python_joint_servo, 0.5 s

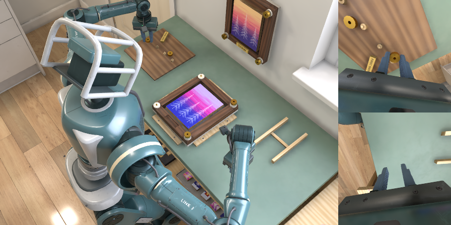R joints 84 74 -79 125 -88 95 -56, 358 -303 118, 0 1 -100, 96 29 0, 33. L joints 77 80 -82 88 89 -85 58, 421 508 55, 0 -1 -100, -78 63 -1, 25. Torso joints 349. Base. Camera -62 -739 1261, 24 54 -81, 87 -49 -7
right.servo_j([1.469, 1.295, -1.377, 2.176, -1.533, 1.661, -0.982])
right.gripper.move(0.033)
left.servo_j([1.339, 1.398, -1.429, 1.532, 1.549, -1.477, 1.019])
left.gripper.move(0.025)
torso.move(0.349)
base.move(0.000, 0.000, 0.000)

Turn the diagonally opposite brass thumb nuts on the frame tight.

right.servo_j([1.456, 1.072, -1.410, 2.300, -1.564, 1.648, -1.585])
left.servo_j([1.380, 1.238, -1.386, 1.675, 1.518, -1.577, 1.622])
left.gripper.move(0.015)
torso.move(0.350)
